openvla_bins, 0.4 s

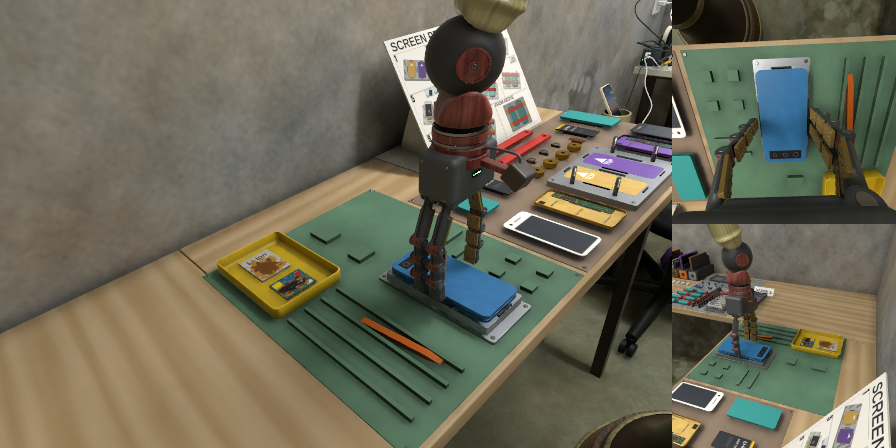R 159 59 625, 8 85 52, -74 41 -54, 83. Camera 437, -9 -85 -52

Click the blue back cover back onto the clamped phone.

128 126 126 128 128 128 112
